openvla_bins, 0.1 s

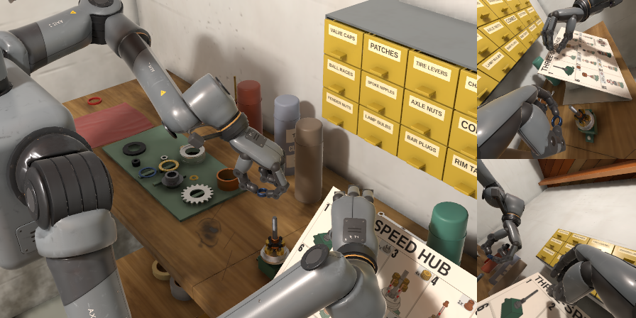R 182 94 1033, 19 2 98, 4 -100 1, 12, tips 17 32 124, 25 61 124, 6 61 124, -14 61 121. L 50 68 1203, 6 84 55, -95 -12 29, 8, tips 17 -28 108, 25 -62 109, 6 -44 69, -13 -41 61. Base. Camera 1780, -5 -84 -54

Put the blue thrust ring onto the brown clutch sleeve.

128 128 128 128 128 128 33 128 128 128 128 128 128 128 128 128 128 128 128 132 135 123 128 128 128 15 127 127 128 128 128 128 128 128 127 128 128 128 128 128 128
